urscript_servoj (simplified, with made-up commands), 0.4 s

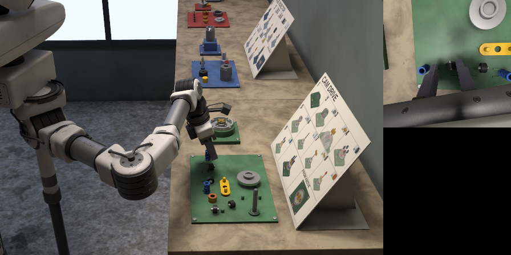R joints 32 90 -81 124 -101 89 63, 647 227 949, 28 15 -95, 47 -88 0, 32. Torso joints 626. Base. Camera 924 -1001 1734, -23 84 -49, 96 26 -1
servoj([0.5664, 1.5711, -1.4156, 2.1657, -1.7700, 1.5546, 1.1014])
rq_move(180)
set_torso([0.626])
set_base([0.000, 0.000, 0.0000])

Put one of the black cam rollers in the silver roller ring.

servoj([0.5901, 1.5539, -1.4396, 2.1874, -1.8034, 1.5378, 1.1230])
